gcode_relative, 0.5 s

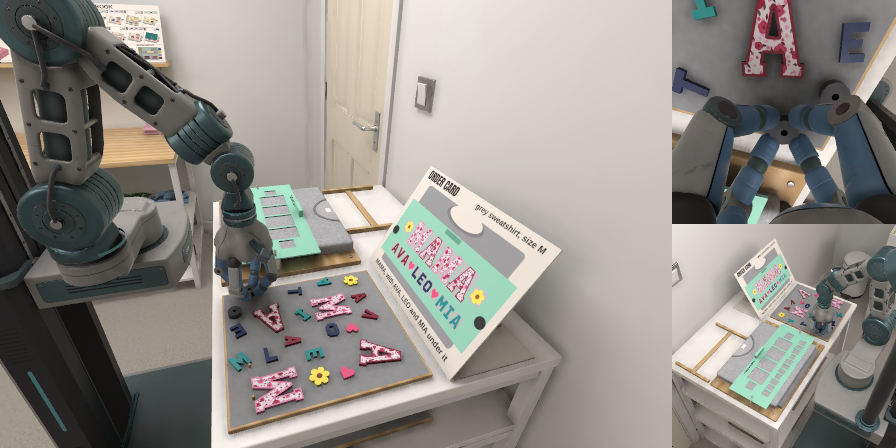R 305 -189 38, 0 0 -100, -90 43 0, 20, tips 0 -19 158, 19 0 157, 0 20 157, -20 0 157. Base. Camera 307 -775 507, 26 83 -49, 96 -28 2

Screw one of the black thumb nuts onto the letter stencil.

G91 G1 X7.0 Y56.2 Z61.9 A-0.3 B0.1 C11.7 S4.4
M100 (thumb) 0.0 3.0 -2.2
M100 (index) -4.8 0.0 -3.0
M100 (middle) 0.0 -4.5 -2.7
M100 (ring) 4.1 0.0 -2.5
